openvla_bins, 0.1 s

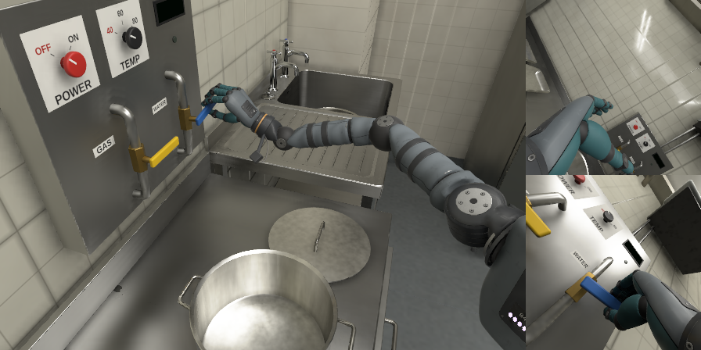R -145 -183 992, -85 -12 52, -28 -72 -63, 8, tips 17 34 124, 21 57 125, 3 56 125, -13 63 121, -28 55 109. L 254 73 255, -53 -63 57, 84 -29 45, 96, tips 15 12 123, 21 -106 124, 4 -106 125, -13 -107 122, -28 -104 102. Camera 794, 0 -81 -59

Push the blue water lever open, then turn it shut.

128 130 130 119 125 131 0 128 127 128 128 128 127 128 128 128 128 128 128 128 128 128 128 128 128 128 128 128 255 128 128 128 128 128 128 128 128 128 128 128 128 128 128 128
